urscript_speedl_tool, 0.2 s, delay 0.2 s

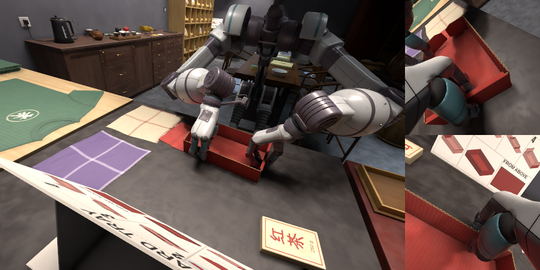R 41 419 497, 0 100 0, -47 0 -88, 0, tips 21 46 152, 30 64 155, 6 64 155. L 261 427 485, 14 99 -8, 87 -16 -47, 4, tips 23 -48 151, 30 -71 152, 6 -72 151. Base. Camera 1271, 5 56 83, 100 -10 0

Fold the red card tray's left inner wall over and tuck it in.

speedl(in_tool([0.000, 0.000, 0.000, 0.00, 0.00, 0.00]), a=5) # right
rq_move(255) # right
set_thumb([0.000, 0.000, 0.000]) # right
set_index([0.000, 0.000, 0.000]) # right
set_middle([0.000, 0.000, 0.000]) # right
speedl(in_tool([-0.003, 0.000, -0.015, 0.19, 0.00, 0.00]), a=5) # left
rq_move(243) # left
set_thumb([0.000, 0.012, 0.001]) # left
set_index([-0.001, -0.010, 0.000]) # left
set_middle([0.001, -0.010, 0.000]) # left
set_base([0.000, 0.000, 0.00])
